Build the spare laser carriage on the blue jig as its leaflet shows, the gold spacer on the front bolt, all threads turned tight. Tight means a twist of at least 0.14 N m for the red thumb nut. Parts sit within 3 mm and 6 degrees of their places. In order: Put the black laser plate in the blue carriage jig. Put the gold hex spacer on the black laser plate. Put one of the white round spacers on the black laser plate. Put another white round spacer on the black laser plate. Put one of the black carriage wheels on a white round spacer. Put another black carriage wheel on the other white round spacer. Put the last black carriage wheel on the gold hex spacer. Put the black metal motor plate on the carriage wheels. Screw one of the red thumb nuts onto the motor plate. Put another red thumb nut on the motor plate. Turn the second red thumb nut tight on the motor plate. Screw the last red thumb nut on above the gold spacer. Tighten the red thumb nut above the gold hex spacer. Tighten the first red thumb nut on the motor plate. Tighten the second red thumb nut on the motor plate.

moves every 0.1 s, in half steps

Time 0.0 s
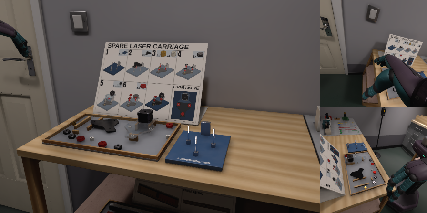C519 R370531481480595522570498571096t515488623i521606624m504606625r487607622l472604602e340468364

R501498498
Rm500498500
Ri498500500m500481499r500489501l500498501
Ri496500500m500456485r500458494l502476507
Ri495500500m502446462r502437467l506446496
Rm502461457r503451448l507440468
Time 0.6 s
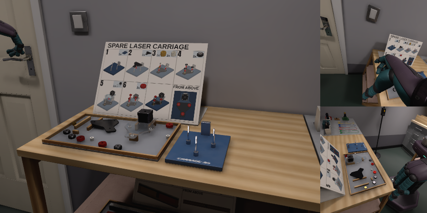C519 R370531481480595522570499571075t515488623i517605624m505552598r489548601l476560605e340468364

Ri498500500m502484471l505464455
Rl501490466
Rm500499494l500501485
Rt500501500i500499500m500500495r500501495
R514504497500502500500t500512501i500489501l500501497
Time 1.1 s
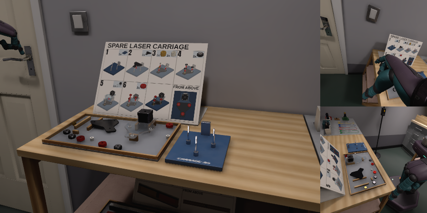C519 R370531482480595522570499571069t515489623i515604624m506544575r490540568l479539561e340468364

R534510499497504501500t500515501i500487501
R568522503494508501500t500513498i500485494
R601534504492512502500t500511492i500486486
R630544502491516503500t501512484i501488484
R646552496489518505500t501510485i500497492
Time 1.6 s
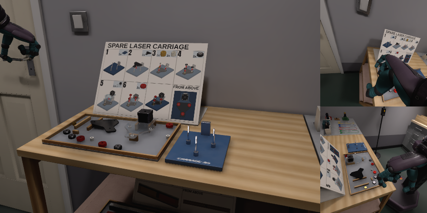C519 R386538482480596519575502566033t517513612i516579610m506544574r490540566l478539559e345467371

R652554491490520508500t500504492i500498496e558502567
R653556482490520508500t499502499i500498499e564502566
R652558473493518510500t499507500i501491497m500500497r500500498l501500498e569498562
R649560467495518511500t500504499i500497500m500500499r500500499l501500500
R648562461498518513500t500499499i500502500m500500501r500500501
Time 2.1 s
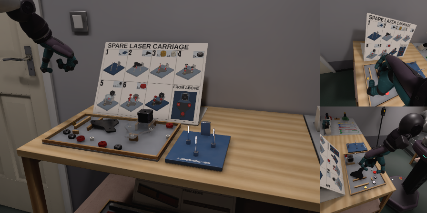C519 R416549479476596516582511556024t516520607i516574608m506544573r490540565l479539559e358467383

R644566456501518513500r500500501l500500501
R644568453507516515500
R642570449513516514500e629480531
R629568453518514512500e636480521
R609568458520512509500e640482512
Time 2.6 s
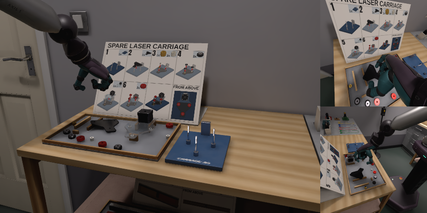C519 R443563471469592525586516548029t516517607i516577608m506544574r490540566l479539559e381463391

R578568468515508506500
R548572480511506502500
R523568487
R509558494
R503538495
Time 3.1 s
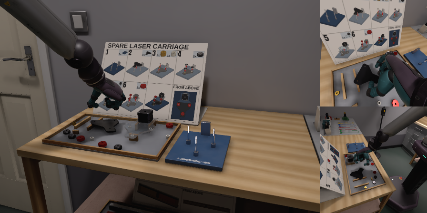C519 R451577468468590531587515546029t516517607i516577608m506544574r490540566l479539559e402463393

hold
R501508496
hold
hold
hold
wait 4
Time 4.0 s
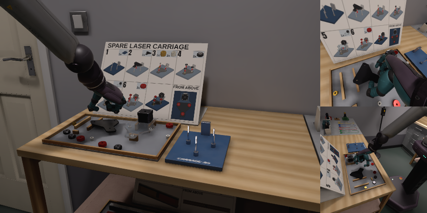C519 R451578468468590531587515546029t516517607i516577608m506544574r490540566l479539559e404463394

R503514495
R506532495499500497500
R510554492499502497500
R512564494498502496500
R508564496
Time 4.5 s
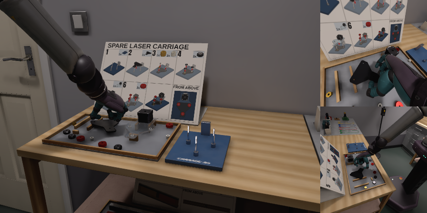C519 R453587467470590530588514545029t516517607i516577608m506544574r490540566l479539559e407467397

R503558499499502497500
R498546503
R497532505
R498518503
hold
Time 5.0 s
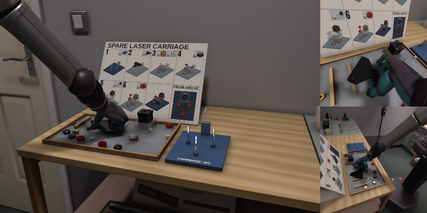C519 R452595468471591530588514545029t516517607i516577608m506544574r490540566l479539559e402475404

hold
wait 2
Rt501506499i500495500
hold
Ri501495500
Ri501495500
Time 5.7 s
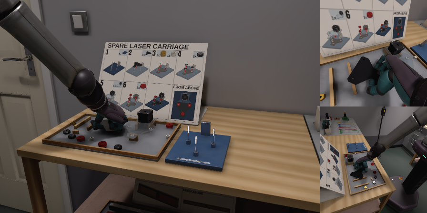C519 R452595468471591530588514545021t517522606i517572608m506544574r490540566l479539559e402476404

Rt500501500i501495500
Rt500499500i500495500
Rt499496500i500495500
Rt500502499i500498499
Rt500505499i500498498m500500497r500501498l500500498
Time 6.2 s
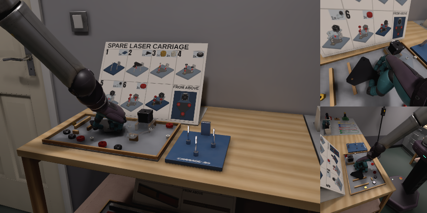C519 R452595468471591530588514545019t516521606i517566608m506544574r490540566l479539559e402476404

Ri500498498r500500497
Rt500505499i501494498m500500497r500500497l501500497
Ri501493498m500500497r500500497
Rt500505498m500500497r500500497l501501498
R499500497m500500497r500500497l500500498
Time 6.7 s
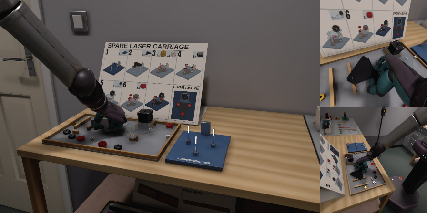C519 R452595468471591530588514545017t517523607i517568608m506544569r490540562l479540556e402476404

R499496497
R499490497m500500497r500500497l500500498
R499474497501500498500
R499452497503500495500m500500497r500501498l500501498
R499432497507502490500
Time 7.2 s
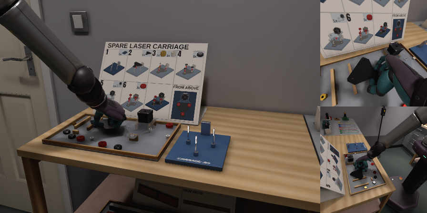C519 R452592468471591531589513545017t517524607i517568608m506544565r491540558l479540553e402473402

R498420496509504484500m500501498r499501499l500501499
R498422496510504482500r499501499l500501499
R499434497509504484500
R499454497507502490500i502492497r500501499l500501499
R501474498t500506498r500501499
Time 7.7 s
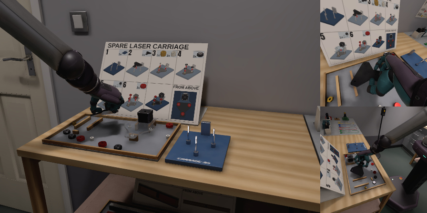C519 R452579468481591536590502543018t517524607i517568608m506545563r490542557l478541551e390468398

Rt500506497r500501499
Ri501492496
hold
Rt500506497i501491496r500501500
hold
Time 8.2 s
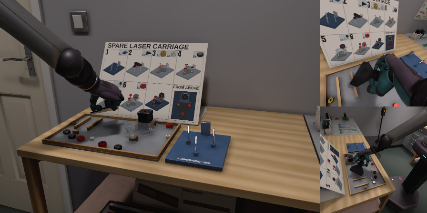C519 R452577469482591537590500543017t517524607i518567608m506545563r490543556l478542551e389468397

R508492491501502498500
R522478481503504499500t500507497
R544466465504510498500
R568458447508518498500e507482486
R584460434512526496500e499494494
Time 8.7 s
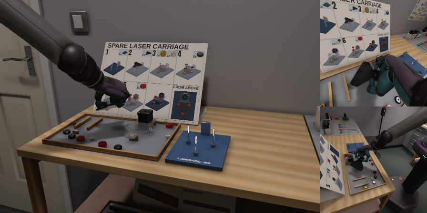C519 R460572463485590541593498537017t517524607i518567608m506545563r490543556l478542551e389466396

R594466427515532496500e492506504
R597474423517534497500e490520515
R600480421517536497500e496528524
R602482419521538498500e504534529
R603486421521538498500e515536532
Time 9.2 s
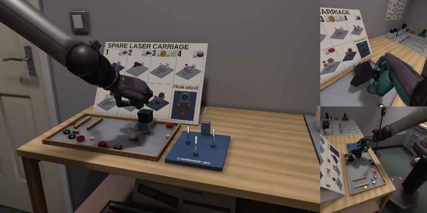C519 R480567449498585553599494514017t517524607i518568608m506545563r490543556l478542551e389469398

R602492419523538499500
R603496421524536500500
R602500419526536501500
R604502419528534502500
R602506419527532504500e576534521
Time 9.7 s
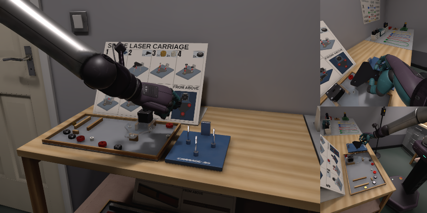C519 R501567434512575565599494488017t517524607i518568608m506545563r490543556l478542551e396477405

R603510421527532504500e584532516
R598514424524528504500
R590518429522524503500
R574524442516518501500
R551528457511510502500
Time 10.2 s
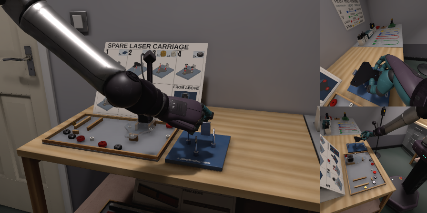C519 R519570421522565573596500471017t517524607i518568608m506545563r490543556l478542551e413483407

R530532474506506502500
R513534487
R503528495
R501518496
R499508497
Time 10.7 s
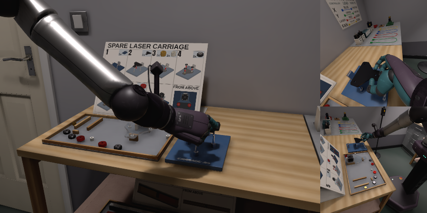C519 R522575419523564573595501469017t517524607i518568608m506545563r490543556l478542551e418489409

hold
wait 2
R498502499498500499500
R497504501
R496506502
R496508502497500501500
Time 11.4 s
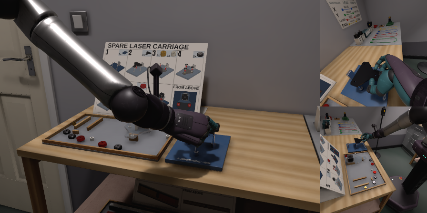C519 R521576420523564573595500469017t517524607i518568608m506545563r490543556l478542551e417491410

R497510501
R498512499
R499514497
R499514497
R501514498e494530513
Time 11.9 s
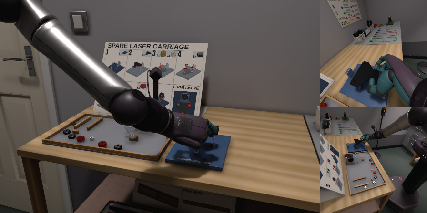C519 R521579420523565572595500469018t517524607i518568608m506545563r490543556l478542551e417493411

R499514497t499508496e489538516
R501498498t498509496e501498498
R498494499i501490496e505484493
Ri501489496e507478490
hold
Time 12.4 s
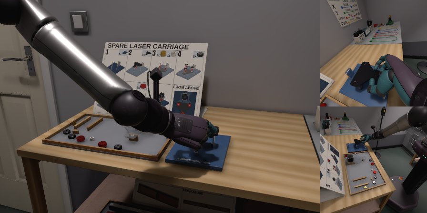C519 R521579420523565572595500469017t516524607i517568609m506545563r490543556l478542551e417493411

hold
hold
hold
R499500497503500499500e490520510
R498502496506502499500e483538518
R498506496e478548521
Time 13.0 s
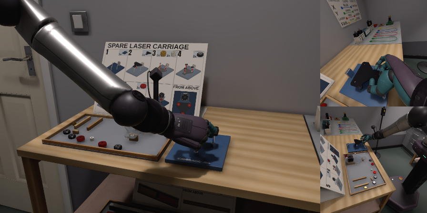C519 R521579420523565573595500469017t516524607i517568609m506545563r490543556l478542551e416495412

R498510496e479548520
R499512497e480548518
R499514497e481550516
R499514497e479552517
R498514496e480556515
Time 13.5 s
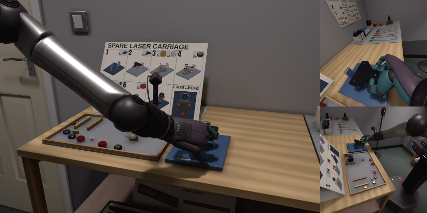C519 R521582420524564573595501469017t516524607i517568609m506545563r490543556l478542551e412505415

R498514496e481560514
R498518496e479562512
R499498497e504494498
hold
hold
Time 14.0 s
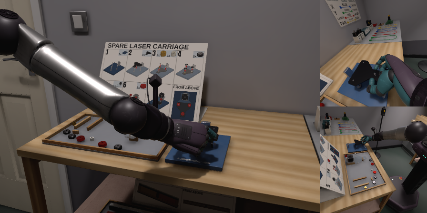C519 R521582420524564573595500468017t517524607i517568609m506545563r490543556l478542551e410509417

hold
hold
hold
Rt499507497i502491496
Rt500503499i501497499
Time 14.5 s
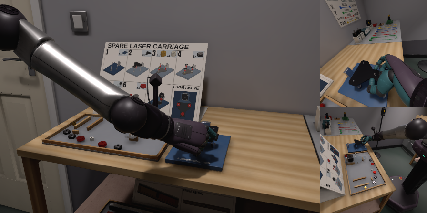C519 R521582420524563573595501468017t517524607i517568609m506545563r490543556l478542551e410508416

Rt500499500i500501500
Rt500497500i499503500
Rt500494501i499505500
R499500497t498488506i498514505m500499505r500500503l500499501
Rt498490505m500500506r500498506l501498505
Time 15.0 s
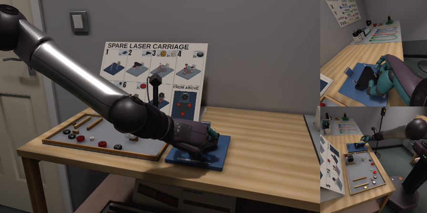C519 R521582420524563573595501469024t517519608i516572609m506545563r490543556l478542551e410508416

Rm500500506r500499504l500498504
R499496497i500501500m500500506r500498505l501499506
R499478497m500499505
R499456497r500498503l501499503
R498434499r500500502
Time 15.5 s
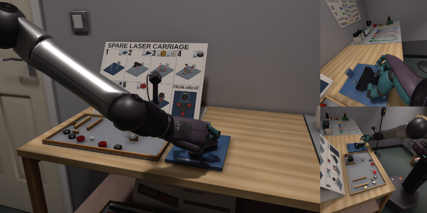C519 R521580420524563574595501468037t515511612i515582613m506544573r490541564l479540558e410506416

R498422499498498499500t501504496i501496494r500500502l500500501
R502422504486494500500t501506494i501495494
R505432511471490500500i501496496
R506450516454484500500t501504498i501496499
R506464519440478500500t501505499i500495500
